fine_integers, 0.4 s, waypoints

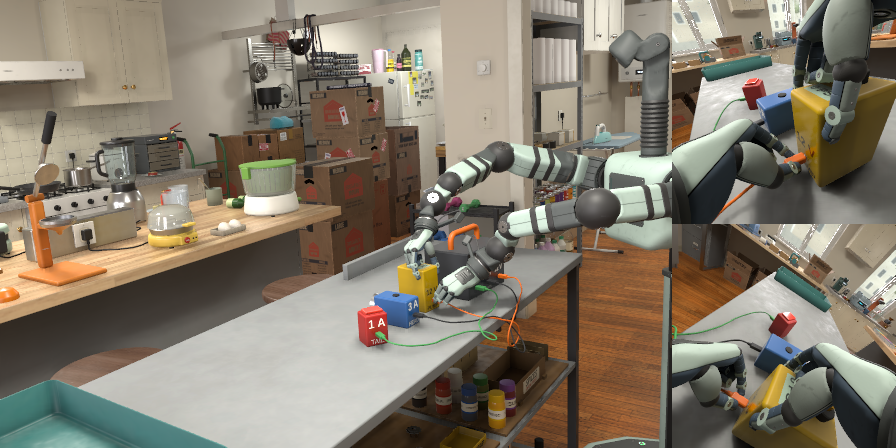R 663 -52 101, -9 27 -96, 90 44 4, 41, tips 13 -3 104, 13 63 105, 5 38 53, -9 36 53. L 636 -28 36, 34 -54 -77, -85 -53 0, 0, tips 13 -30 104, 14 -47 105, 5 -37 59, -9 -34 52. Base. Camera 1167 1478 573, -18 -96 -20, -98 20 -7
66266,-5225,10113,-15348,-24669,-2679,4093,1304,-308,10427,1269,6311,10522,524,3780,5320,-887,3580,5278,63609,-2790,3603,23418,-13075,8459,0,1302,-2993,10391,1369,-4707,10526,527,-3685,5879,-850,-3377,5212,0,0,0

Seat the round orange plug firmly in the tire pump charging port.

65818,-5392,7938,-15426,-24083,-2264,2535,1598,4437,9717,1859,2539,8829,526,3785,5316,-893,3500,5125,63722,-2863,3388,23415,-13077,8425,0,1809,-6590,8217,2158,-1094,7922,527,-3685,5579,-849,-3428,4898,-28,-26,-3
